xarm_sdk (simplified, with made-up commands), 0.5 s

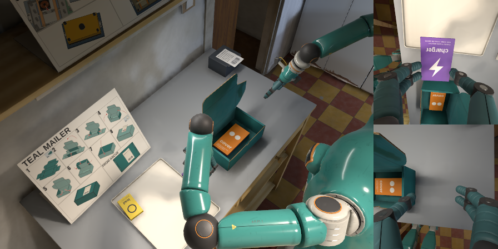R 460 -237 983, 35 17 -92, 2 -98 -18, 79, tips 0 -49 145, 12 47 147, -12 47 147. L 461 246 997, 1 0 -100, 100 1 1, 53, tips 0 35 145, 12 -35 146, -12 -35 146. Base. Camera 107 712 2008, 40 -45 -80, -76 -65 -1
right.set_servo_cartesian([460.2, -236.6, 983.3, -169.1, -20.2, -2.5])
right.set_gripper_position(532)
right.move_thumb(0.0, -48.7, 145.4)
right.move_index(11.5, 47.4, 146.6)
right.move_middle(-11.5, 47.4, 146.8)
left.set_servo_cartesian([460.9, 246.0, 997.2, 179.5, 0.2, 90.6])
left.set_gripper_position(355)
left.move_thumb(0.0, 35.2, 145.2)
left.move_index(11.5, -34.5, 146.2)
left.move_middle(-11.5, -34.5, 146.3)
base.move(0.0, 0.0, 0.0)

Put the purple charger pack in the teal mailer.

right.set_servo_cartesian([460.6, -236.8, 982.9, -169.0, -20.2, -2.6])
right.set_gripper_position(536)
right.move_thumb(0.0, -49.0, 145.4)
right.move_index(11.5, 47.7, 146.6)
right.move_middle(-11.5, 47.6, 146.8)
left.set_servo_cartesian([476.4, 90.1, 980.2, 179.9, 0.3, 88.3])
left.set_gripper_position(255)
left.move_thumb(0.0, 19.3, 142.1)
left.move_index(11.5, -22.1, 144.1)
left.move_middle(-11.5, -22.0, 144.3)
base.move(-0.2, -0.1, 0.0)
